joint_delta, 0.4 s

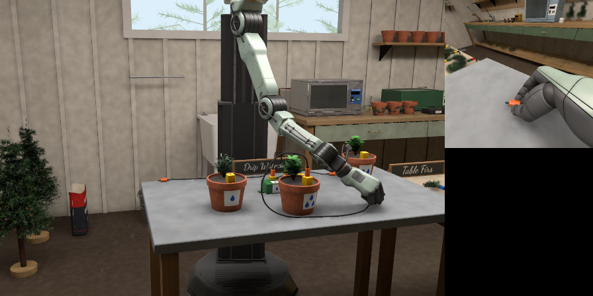R joints -33 23 49 48 -42 -17, 518 468 24, -36 48 -80, 82 57 -3, 3, tips 20 41 148, 21 71 150, 8 54 76, -13 51 68. Torso joints 783. Base. Camera 1984 -127 543, -98 1 -21, 1 100 0

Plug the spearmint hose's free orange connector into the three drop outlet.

R491457621430453581497t501510497i501491497m500501500 B500500500
